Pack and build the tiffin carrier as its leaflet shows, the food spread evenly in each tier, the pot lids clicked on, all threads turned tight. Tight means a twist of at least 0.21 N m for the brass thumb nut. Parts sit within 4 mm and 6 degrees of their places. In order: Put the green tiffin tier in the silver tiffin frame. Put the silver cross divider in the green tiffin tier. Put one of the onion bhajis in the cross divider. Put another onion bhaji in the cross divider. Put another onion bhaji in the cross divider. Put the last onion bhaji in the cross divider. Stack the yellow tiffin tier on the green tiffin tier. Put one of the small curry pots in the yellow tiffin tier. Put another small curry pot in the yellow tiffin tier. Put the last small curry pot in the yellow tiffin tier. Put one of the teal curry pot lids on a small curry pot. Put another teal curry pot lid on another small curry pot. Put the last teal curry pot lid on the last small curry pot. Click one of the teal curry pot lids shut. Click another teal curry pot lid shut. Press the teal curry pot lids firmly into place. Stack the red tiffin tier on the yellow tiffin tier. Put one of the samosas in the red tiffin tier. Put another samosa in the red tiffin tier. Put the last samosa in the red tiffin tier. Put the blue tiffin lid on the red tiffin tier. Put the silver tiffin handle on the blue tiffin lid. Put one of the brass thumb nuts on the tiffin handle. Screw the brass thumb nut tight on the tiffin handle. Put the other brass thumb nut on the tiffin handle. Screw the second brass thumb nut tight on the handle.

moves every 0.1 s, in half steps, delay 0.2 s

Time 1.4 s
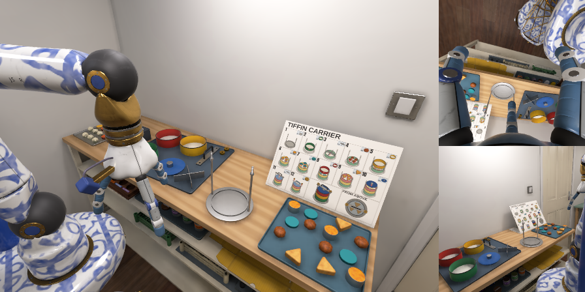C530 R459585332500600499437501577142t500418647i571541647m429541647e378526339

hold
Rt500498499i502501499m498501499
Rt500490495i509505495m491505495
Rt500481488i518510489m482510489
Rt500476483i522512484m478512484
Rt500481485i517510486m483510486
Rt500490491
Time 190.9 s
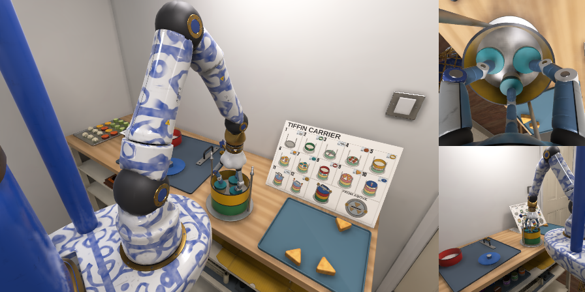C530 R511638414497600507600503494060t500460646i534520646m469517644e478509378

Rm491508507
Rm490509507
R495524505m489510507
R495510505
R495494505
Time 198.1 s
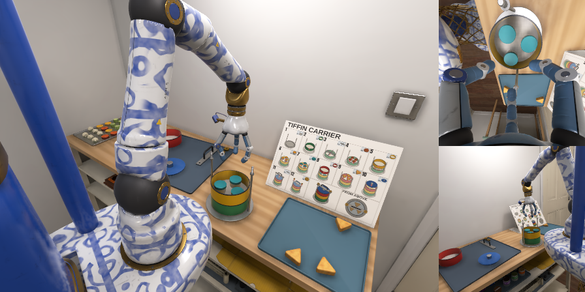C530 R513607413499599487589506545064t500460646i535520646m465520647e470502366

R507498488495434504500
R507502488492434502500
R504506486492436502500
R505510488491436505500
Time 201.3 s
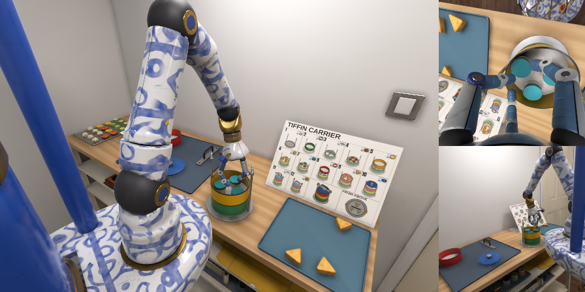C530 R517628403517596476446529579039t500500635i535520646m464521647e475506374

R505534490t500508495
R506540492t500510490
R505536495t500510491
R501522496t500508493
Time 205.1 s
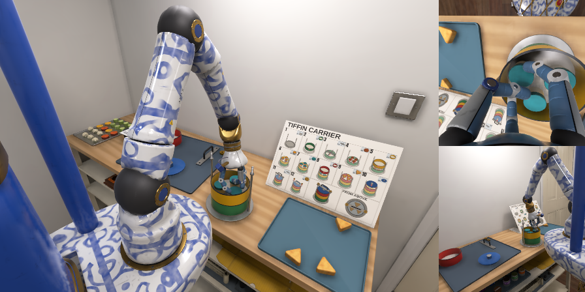C530 R516636403514596474456529585040t500523616i527514648m474515648e478510380

Ri507504500
Ri506504500m494503500
Rt500500501i504503499m495502499
hold
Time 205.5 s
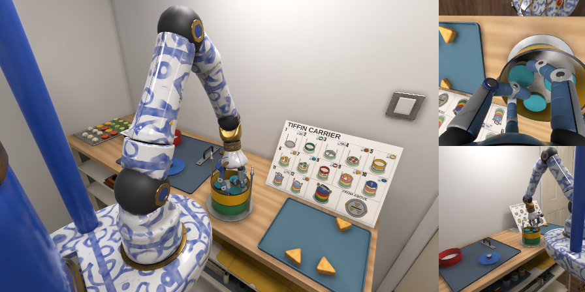C530 R516636403514596474456529585048t500523615i533518648m469519648e478510380

hold
Rt500500499
Rt500500498
hold
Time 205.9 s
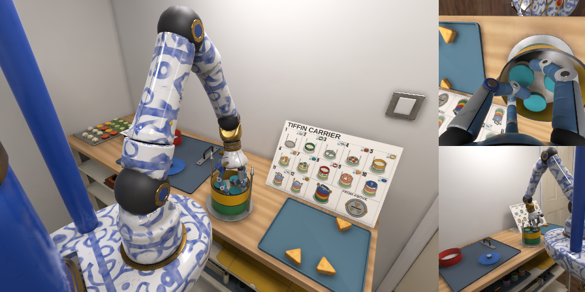C530 R516636403514596474456529585054t500523616i536520647m464520647e478510380

Rt500499499
hold
R500496500t500499499
R500482500
R498466501t500500498
R497460503t500500498
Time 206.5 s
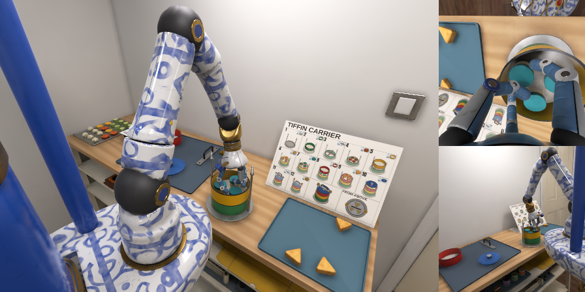C530 R516636403514596474456529585054t500522614i536520647m464520647e478510380

R495464505t500501497
R497478505
hold
hold
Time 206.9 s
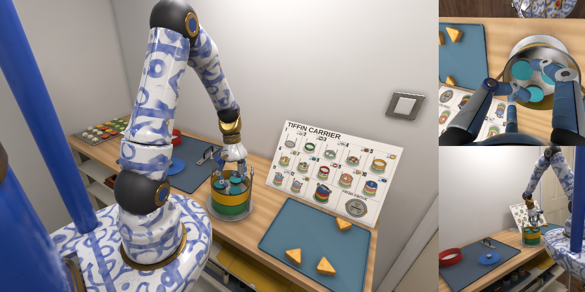C530 R515628404514596474456529585054t500523611i536520647m464520647e475507375

R500500500t500500501
R500496500t500487518i488493500m512493500
R500474500t500451535i493496500m507496500
R500448500t500443533i499500500m501500500
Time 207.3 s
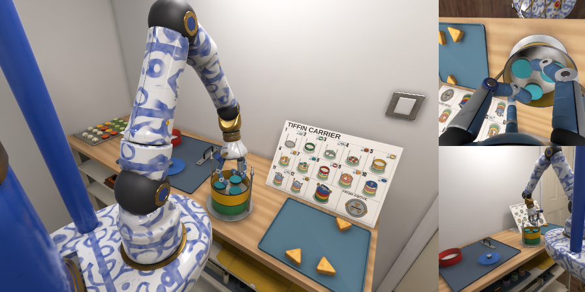C530 R515627404514596474456529585051t500521614i534519647m466520647e475507375

R500422500t500453518i509505500m491505500
R500410500t500467505i514508500m486508500
R500412500t500475501i516509500m484509500
R500426500t500476500i516510500m483510500
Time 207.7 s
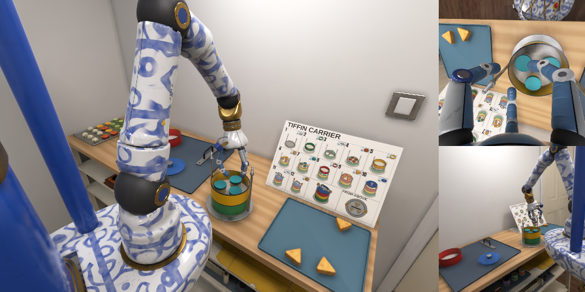C530 R515613404514596474456529585064t500463647i536521647m464521647e471502366

R500456500t500479499i516510499m483510499
Rt500481499i516510499m483510499
Rt500482500i517510500m484509500
R501500502t500482499i517509499m484509499
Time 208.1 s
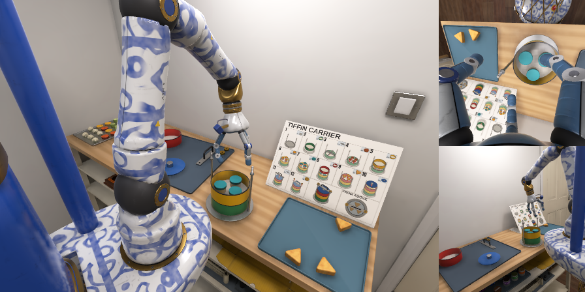C530 R515603404514596474457529585113t500435647i555532647m444532647e469500361

Rt500484497i516509496m484509496
Rt500487496i511506495m489507495 B500501500
Rt500491496 B499505500
Rm497502498 B497511500
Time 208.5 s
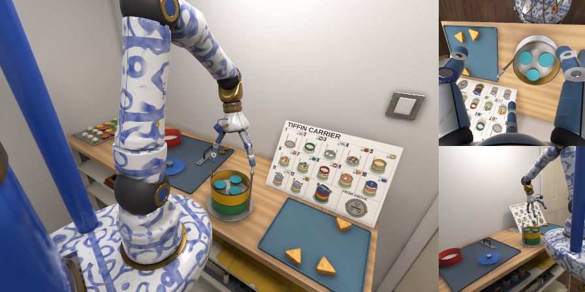C530 R515603404514596474457529585142t500414644i575543644m425543644e469500361

B495517500
Rt500501500 B494521500
Rt500501500 B493526500
B491531499
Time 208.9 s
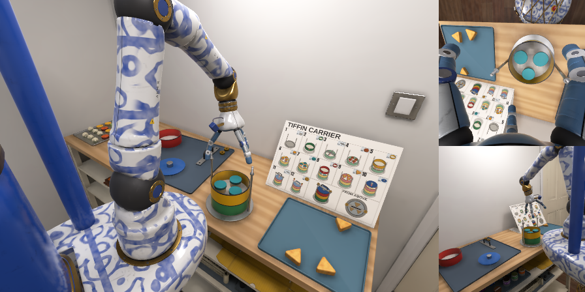C530 R510603408514596474457529585142t500409642i578545642m422545642e463500365

B490536499
B489539500
B489541500
B488543499
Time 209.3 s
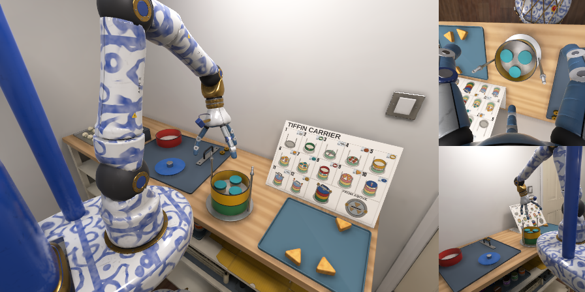C530 R498603416514596474457529585142t500410642i578545642m422545642e451500373

B488545499
B487547500
B487546500
B487545500
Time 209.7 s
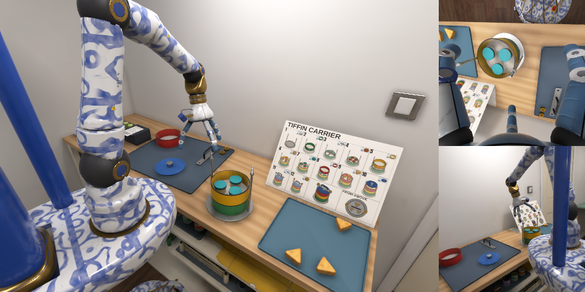C530 R482603428514596474457530585142t500410642i578545642m422545642e436500385

B488544499
B489542499
B489539500
B490536500
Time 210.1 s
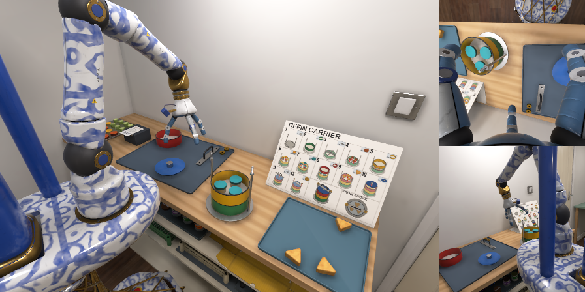C530 R466603439514596474457530585142t500410642i578545642m422545642e420500396

B491533500
B492528500
B494522500
B495518499
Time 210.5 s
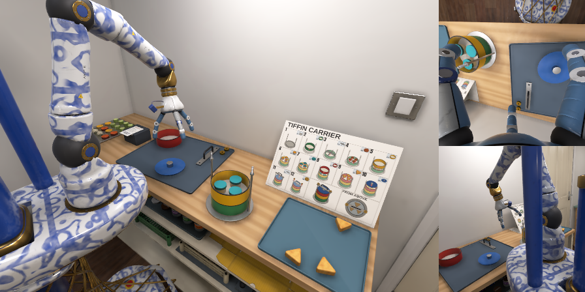C530 R456603446514596474457530585142t500410642i578545642m422545642e411500402

B497513500
B498507500
hold
hold
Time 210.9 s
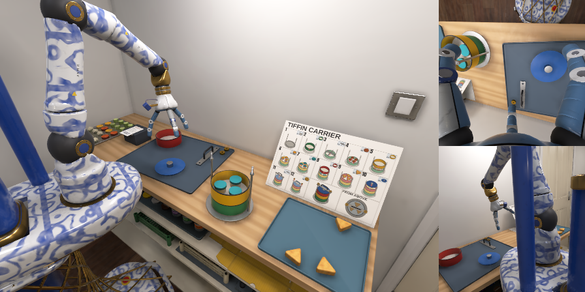C530 R450603450514595474457530585142t500410642i578545642m422545642e404501407

hold
hold
R492488523502504499500
R486480552506508500500
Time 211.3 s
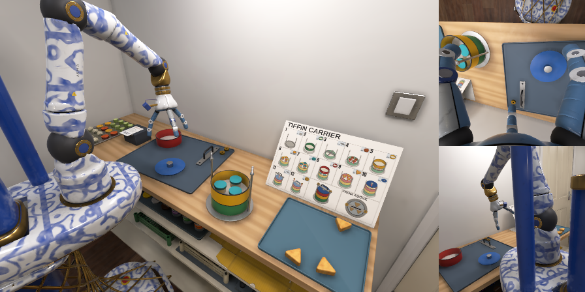C530 R450603450514596474457530585142t500410642i578545642m422545642e404501408

R475482580508512500500
R471492596509514502500
R468500605511516501500
R469506609511516501500
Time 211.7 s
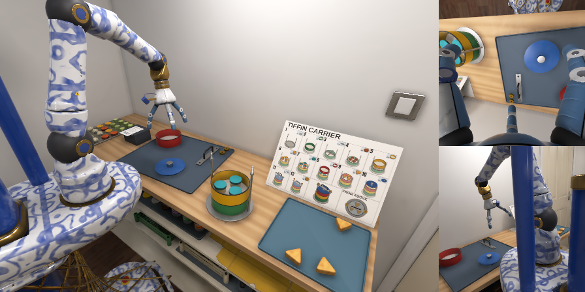C530 R446599465512597477464525590142t500410642i578545642m422545642e405503414

R468510607513516502500
R468516607513516502500
R469520604511516503500
R469524604511516503500
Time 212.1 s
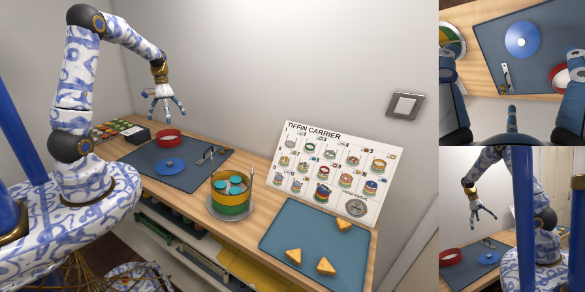C530 R439601488508598484475518595142t500410642i578545642m422545642e407509427

R469532602513516502500
R468536601513516501500
R470542600511516503500
R472550598511514503500
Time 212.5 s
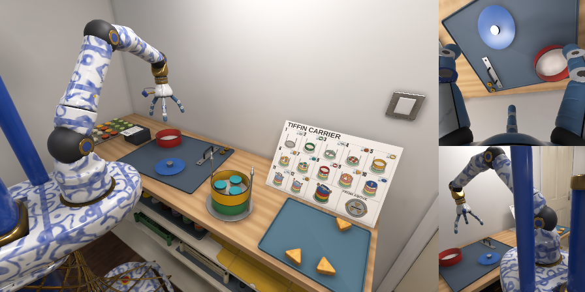C530 R433607507505599489485512598142t500410642i578545642m422545642e408516438

R473558595511514503500
R473564589511512503500
R476574582509512504500
R479582573509512502500
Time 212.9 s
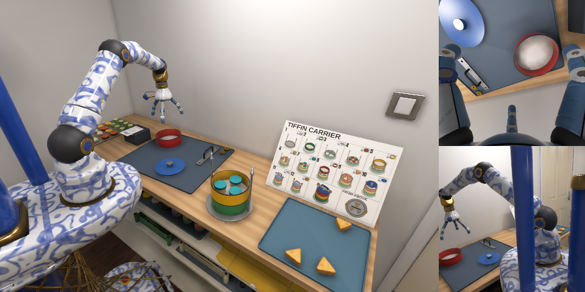C530 R427617527502600494496506600142t500410642i578545642m422545642e408530453

R484590559509508502500
R487590543507506502500
R495576524504504501500
R498556513
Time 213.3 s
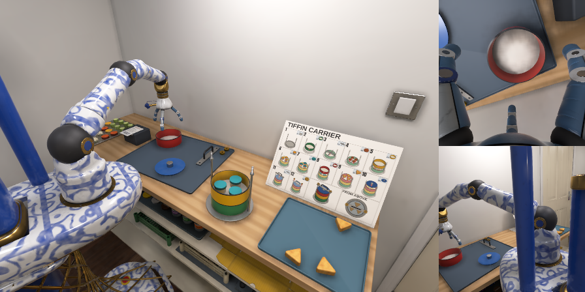C530 R423637542500600499503501600142t500410642i578545642m422545642e407553465

R499530504
hold
R502502499
R502500499
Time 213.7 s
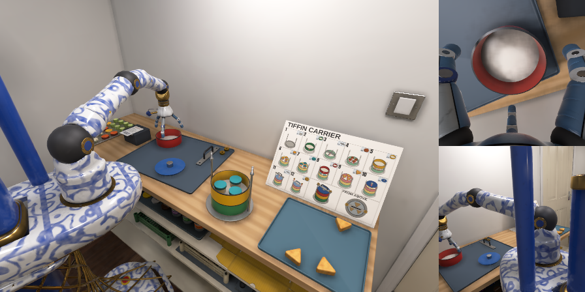C530 R423645544500600500504500600142t500410642i578545642m422545642e407558467

R502502499
R505518496
R509536493
R507542494
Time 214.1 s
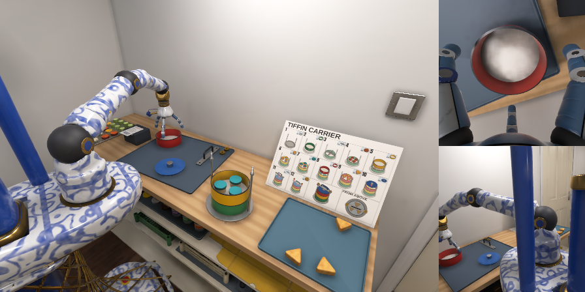C530 R423646543500600500504500600142t500410642i578545642m422545642e408559467

R501538498
R500524500
hold
hold
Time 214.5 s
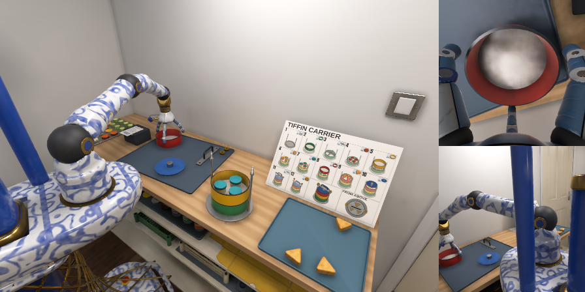C530 R424654543500600500504500600142t500410642i578545642m422545642e408562468

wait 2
Rt500503502i498499502m502498502
Rt500505503i496498503m504497503
Rm505497503
Rt500504502i494497503m505497503
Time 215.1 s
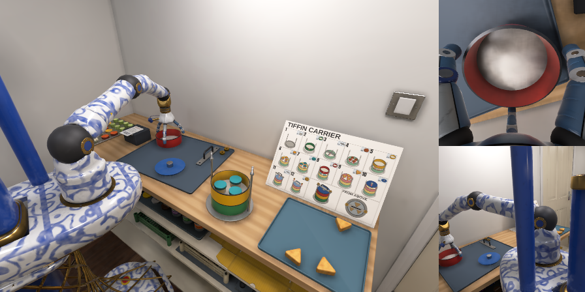C530 R424654543500600500504500600142t500411643i577545643m423544643e408562468

Ri494497502m505498502
Ri495497502m504498502
Rt500502501i501500500m500501500
Rt500504501
Rt500503501m499501500
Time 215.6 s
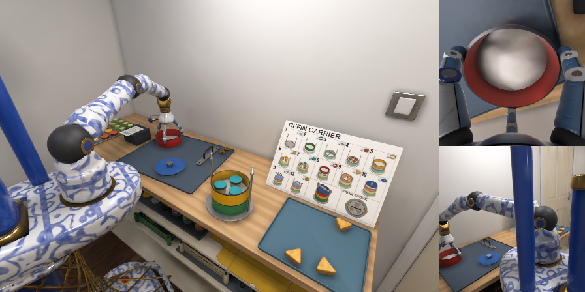C530 R424654543500600500504500600142t500418646i574542645m427543645e408562468

Rt500505502i488493504m508495503
Rt500512504i478487507m518489506
Rt500518505i471484507m525485507
Rt500518505i475485506
Rt500518505
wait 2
R503472495
R507440490
R516412477502504499500
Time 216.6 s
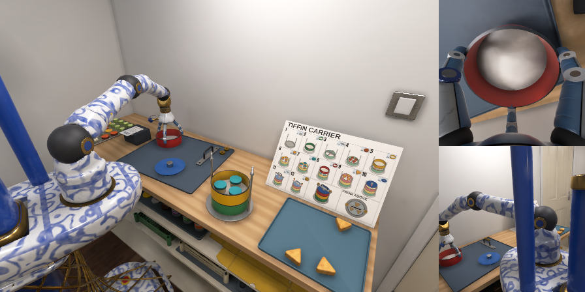C530 R424654543500600500504500600142t500419647i569540647m430540646e408563468

R525402464500506500500i477484506
R534402451498506501500
R539410441498506501500
R545420433500508500500e507416446
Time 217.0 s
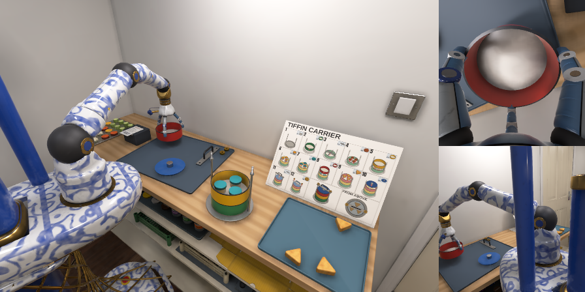C530 R428636537500600501507499600142t500419647i569540647m430540647e410544461

R550426427500510500500
R554432420498510501500m521486506
R557440417498510501500
R559446415498510501500
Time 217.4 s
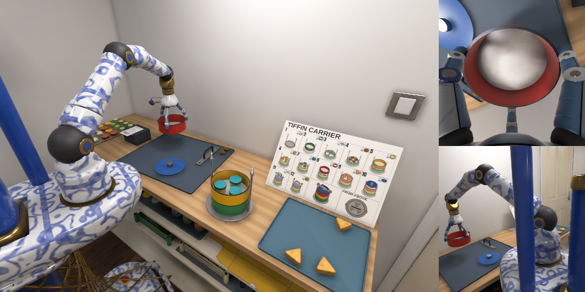C530 R437620523501600501513499599142t500419647i570540647m430540647e412527448

R559450415498510501500
R560456412498512501500i478484506
R562460410498512501500
R563462409498512501500
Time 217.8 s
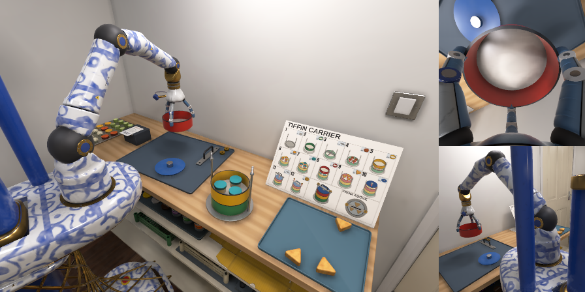C530 R449609505500600501519499598142t500419647i569540647m430540647e415516435

R564466411498510501500
R563470409498510501500
R563472409498512501500i478483506
R563476409498512501500
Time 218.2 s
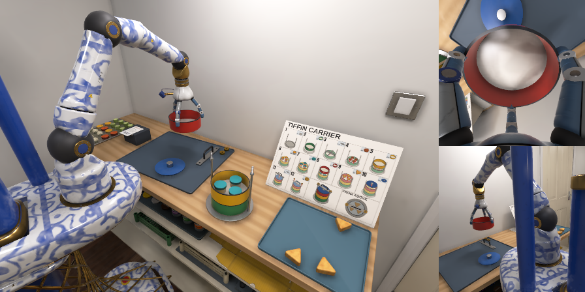C530 R462602486500600501527499596142t500419647i570539647m430540647e416509423

R565478407498512501500
R563482407498512501500
R563484407498512499500
R563486409499510498500
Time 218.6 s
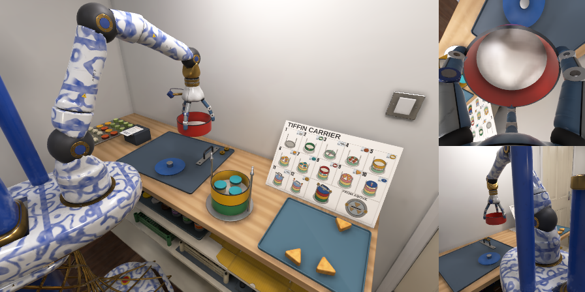C530 R475597467500600500535500594142t500419647i570539647m430540647e418506415

R565488407500510500500t499518505m520485506
R565492407498512501500
R565496407498512499500t499518505i479483506
R565498407498512499500
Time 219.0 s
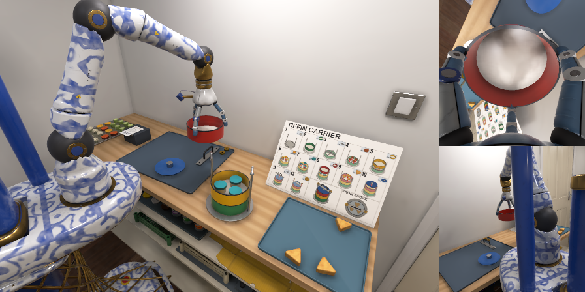C530 R488595447500600501543500590142t500418646i570539647m430539647e421505409

R565500407500512500500
R562506412500512500500
R557510417499510498500
R542516436499508498500
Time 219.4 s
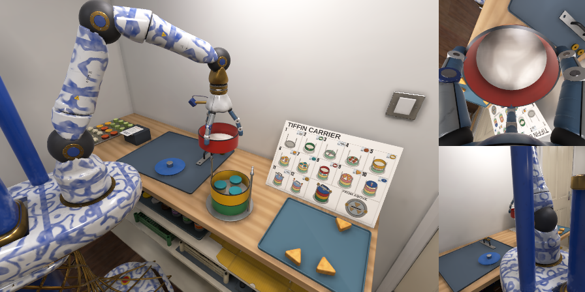C530 R502595427499600500550500587142t500418646i570539647m430539647e428507406

R527520457
R513512480498502499500t499519505i479482505e510508507
hold
R501498502
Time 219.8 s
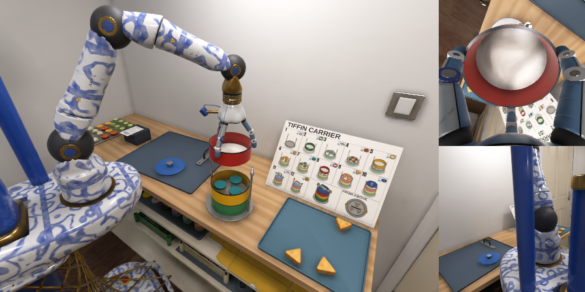C530 R510599415500600500554500584142t500418646i570539647m430539647e433510405

R500498500
R500504500t499519505i480483505m519485505
R498528499
R497558497
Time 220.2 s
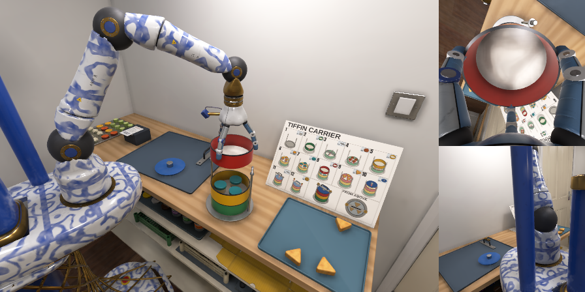C530 R510599415500600499554501584142t500418646i570538647m430539647e433510405

R499584496
R499594496
R499580498t499520505m517486505
R498558499
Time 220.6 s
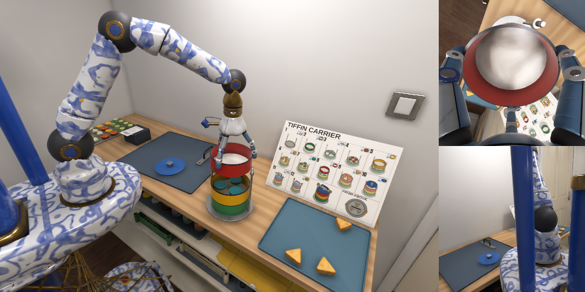C530 R510613414500600499554501584142t500417646i570537647m431538647e438513407

R498530501
R500510500
hold
hold
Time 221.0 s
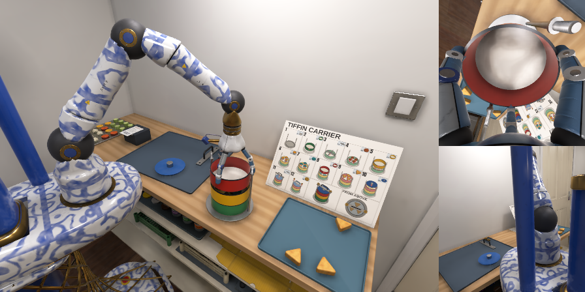C530 R510624414500600499554501584142t500417646i570537647m430538647e441516408

hold
Rt499521506i481484505m517485505
hold
R498496501
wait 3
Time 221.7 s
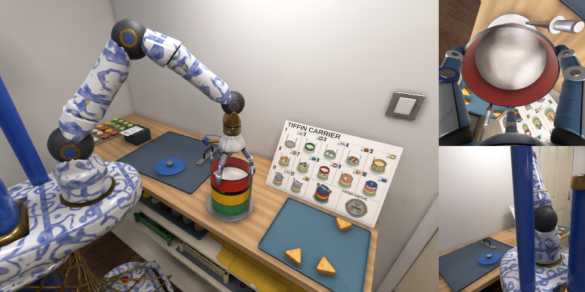C530 R509624414500600499554500584142t500417646i570537647m430537647e441516408

R500504500
R500510500500502500500
R500512500t499522506m516486505
R500510500
R500508500
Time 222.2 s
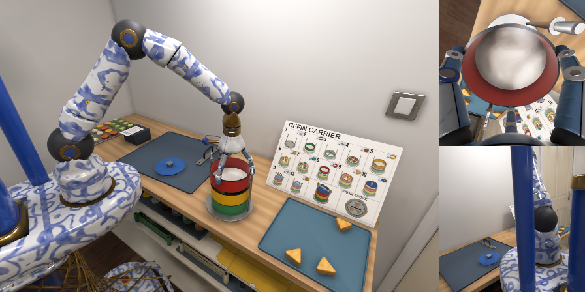C530 R509625414500600499555500584142t500417646i570537647m430537647e442516408

R500506500
R500504500
hold
Ri482484505m515485505
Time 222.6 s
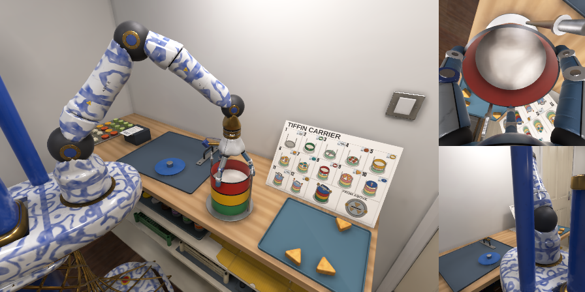C530 R510627414500600499555500583142t500417646i570537647m430538647e443517409

hold
Rt500517505i487488504m512489504
Rt500506502i496496502m504497502
Rt500499500i501500500m500501500
Rt500499500i501500500m499501500
Rt500498500i501500500m499500500
Rt500499499i501501499m498500499
Rt500497498i504503498m497502498
